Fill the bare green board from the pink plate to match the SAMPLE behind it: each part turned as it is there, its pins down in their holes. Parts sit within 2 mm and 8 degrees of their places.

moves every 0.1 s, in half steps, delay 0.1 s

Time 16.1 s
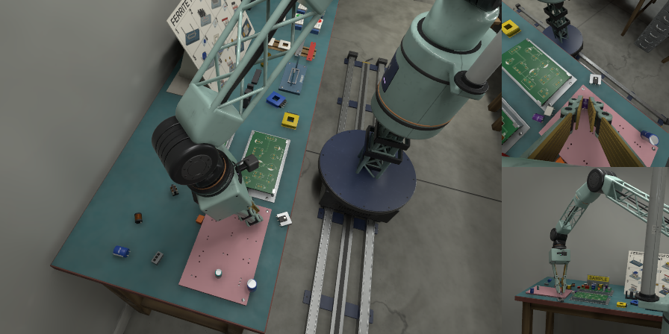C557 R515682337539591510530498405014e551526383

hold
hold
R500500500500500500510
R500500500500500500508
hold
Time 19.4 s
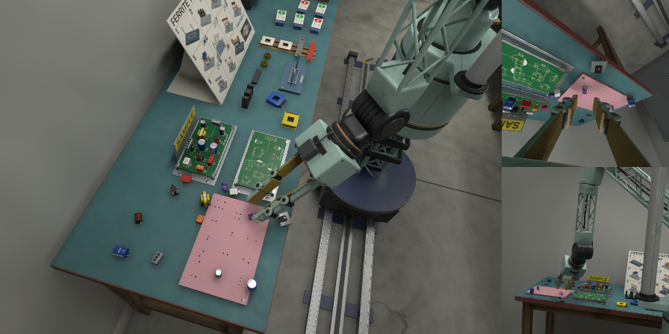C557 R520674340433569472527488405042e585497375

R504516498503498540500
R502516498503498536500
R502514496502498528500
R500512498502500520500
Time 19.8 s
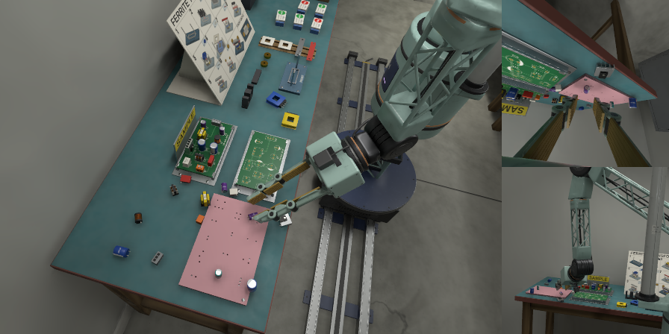C557 R520676340419551471531497405042e586513361

R500510498500500512500
R500508498
R500508500
R500504498500500502500
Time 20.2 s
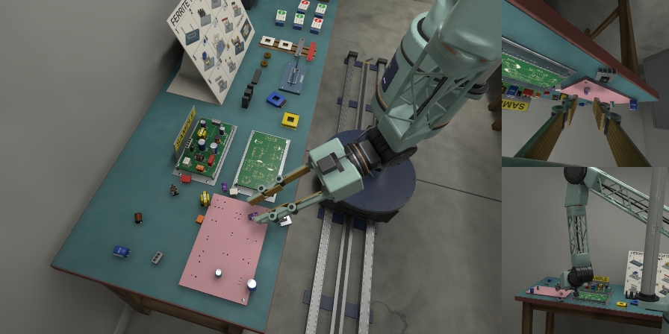C557 R520678340416545471532499405042e586521355

hold
hold
hold
R500510500498500508488
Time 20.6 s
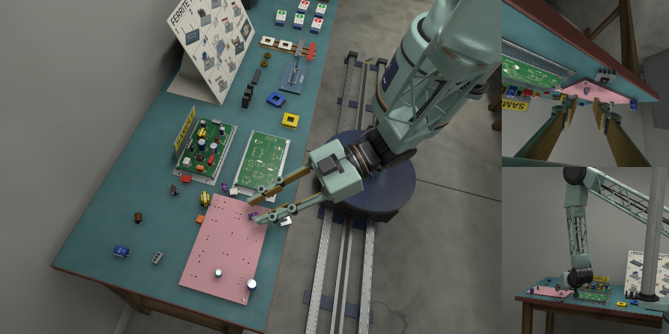C557 R520678339415545471532500405042e586522354

R500520500496498516500
R500526500496498514500
R500518500
R502512500
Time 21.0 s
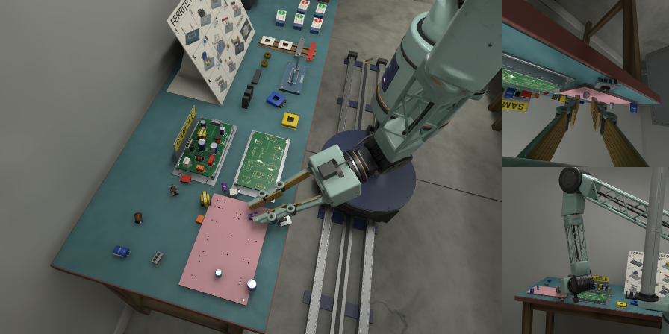C557 R520681339413538470533500405030e585531350

R500510500
R500506500
hold
R500500500500500500470
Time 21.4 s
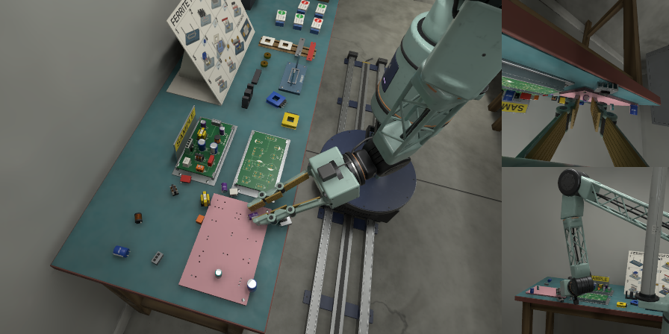C557 R520683339412538470533500405030e584535349

R500500500
hold
hold
hold
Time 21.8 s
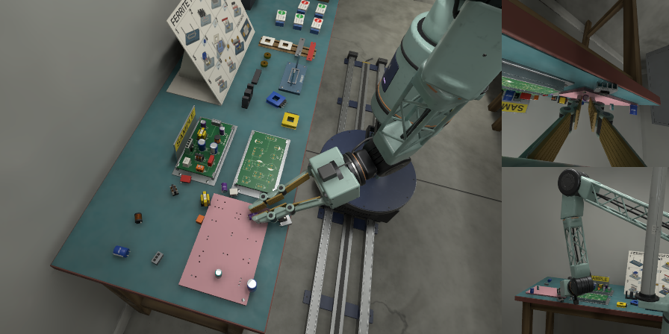C557 R520683339412538470533500405015e584535349

hold
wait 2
R500486504500502498500
R500474508498504496500
R500470522498512484500
